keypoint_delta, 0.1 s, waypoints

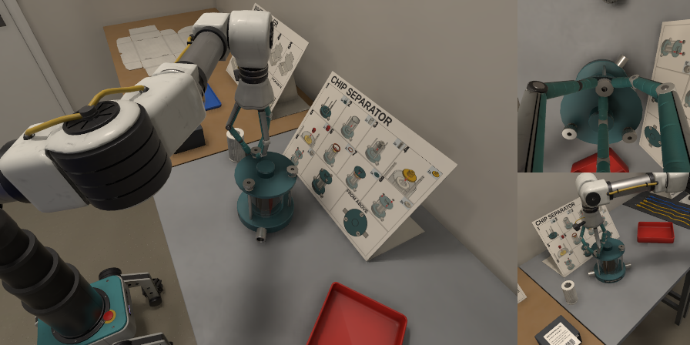R -15 534 594, 0 100 0, 100 0 -5, 22, tips 0 -17 198, 15 11 199, -15 8 199. Base. Camera 705, -1 72 70, 100 1 0

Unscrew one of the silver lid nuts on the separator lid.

R500500500520499482479499519t500515495i479486491m523488490 B500500500
